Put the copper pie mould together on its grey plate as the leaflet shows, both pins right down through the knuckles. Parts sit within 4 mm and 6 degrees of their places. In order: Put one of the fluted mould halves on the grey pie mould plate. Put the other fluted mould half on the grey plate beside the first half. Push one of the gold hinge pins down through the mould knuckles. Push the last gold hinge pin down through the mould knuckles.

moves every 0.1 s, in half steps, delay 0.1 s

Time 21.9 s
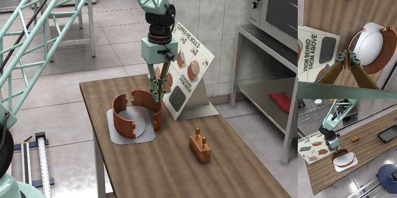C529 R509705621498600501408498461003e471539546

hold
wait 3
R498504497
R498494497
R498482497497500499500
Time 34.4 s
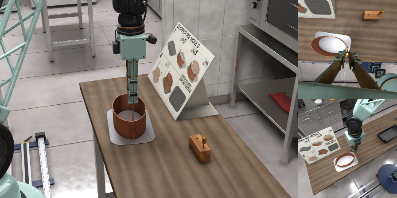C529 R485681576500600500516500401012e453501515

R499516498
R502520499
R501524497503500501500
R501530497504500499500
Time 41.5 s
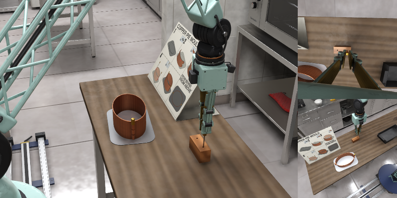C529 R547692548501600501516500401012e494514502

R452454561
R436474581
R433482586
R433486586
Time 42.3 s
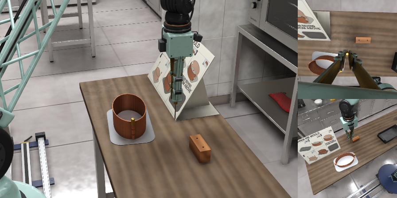C529 R522679579501600499516499401012e474509514

R433492586
R433494586
R433496586
R431494587
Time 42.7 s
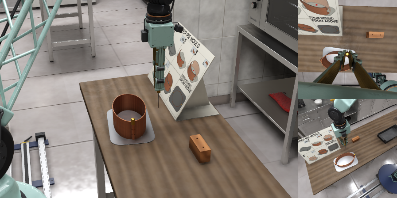C529 R507678598501600499516499401012e465512523

R433496586
R431496584
R431496584
R437498578
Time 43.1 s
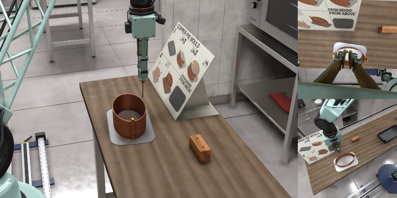C529 R492677616501600499516498401012e456516533

R444498571
R457498555
R468498543
R478500529
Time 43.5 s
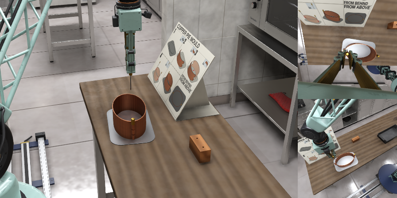C529 R481676629501600499516499401012e449521541

R483498521
R491500511
R498500504
hold
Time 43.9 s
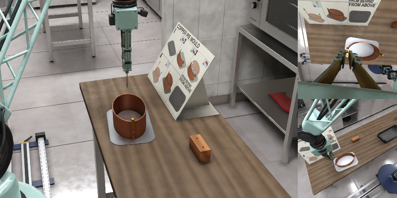C529 R478676633500600500516500401012e447523543

hold
hold
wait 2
R496510498
R493520497
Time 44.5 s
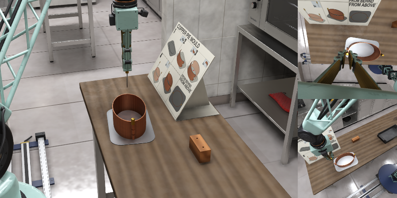C529 R478676633500600500516500401012e447522543

R491524497
R493522497
R496520498
R499518498
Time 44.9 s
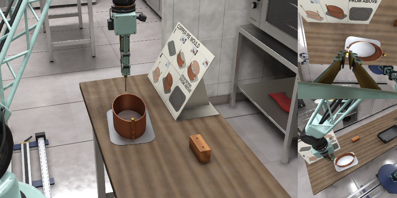C529 R477681633500600500516500401012e447524544

R500516500
R500518500
R497524502501500497500
R495530503498500494500
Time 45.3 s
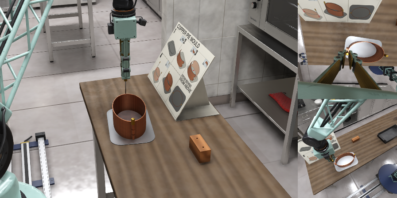C529 R477685632500600500516500401012e447526546

R497538502
R498544501
R499546498
R500542500
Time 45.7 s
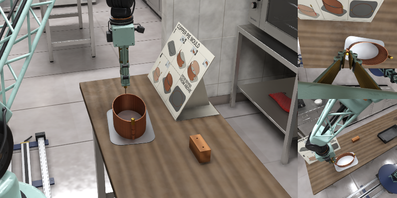C529 R476694633502600498516498401012e447530550

R500538500
R500528500
R499512498
hold
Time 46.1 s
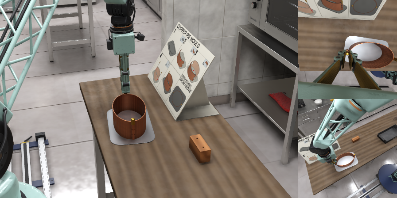C529 R476700633503600499516498401012e448534552

R500502500
hold
R500502500500500500538
hold
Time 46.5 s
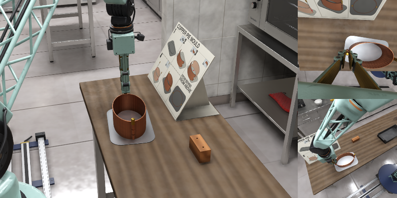C529 R476700633503600499516499401012e448534552

hold
hold
hold
hold
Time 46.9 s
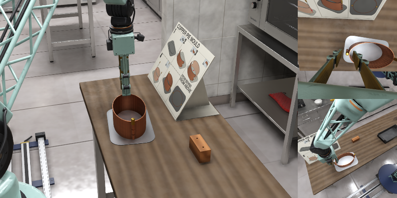C529 R476701633503600499516499401050e448534552

hold
R500492500
R500480500
R500460500
R500444500
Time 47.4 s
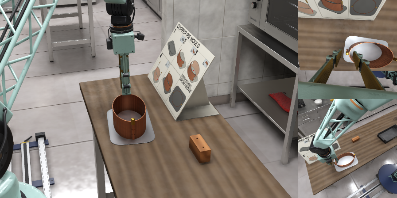C529 R476699633503600499516499401050e447533552

R500434500
R500434500
R500442500
R500456500
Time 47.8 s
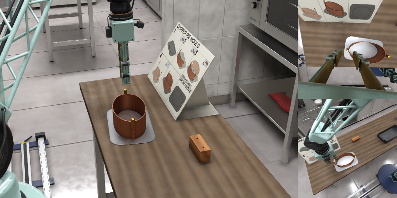C529 R476686633503600500516499401050e446526546

R499470503
R498482501
R500494500
hold
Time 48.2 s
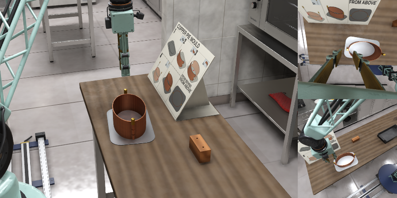C529 R476678633503600500516499401050e445523544

hold
hold
hold
hold
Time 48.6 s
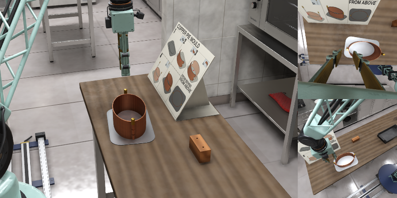C529 R476678633503600499516499401050e445523544

hold
hold
hold
hold
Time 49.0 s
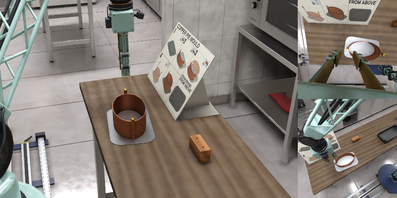C529 R476678633503600499516499401050e445523544

hold
hold
hold
hold
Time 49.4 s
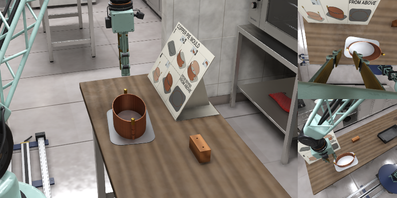C529 R476678633503600499516499401050e445523544

done
